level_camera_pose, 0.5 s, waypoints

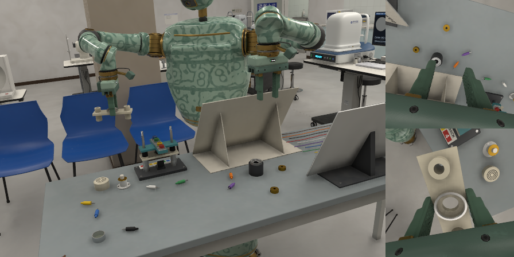R -323 355 1235, 0 100 -1, 7 -1 -100, 48. L 210 271 1007, 0 100 0, -94 0 -35, 43. Base. Camera 603, -2 34 94, 100 7 0
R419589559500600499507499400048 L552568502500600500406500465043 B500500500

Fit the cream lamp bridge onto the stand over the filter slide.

R458594550500600500534500406038 L557613500499600500405499468043
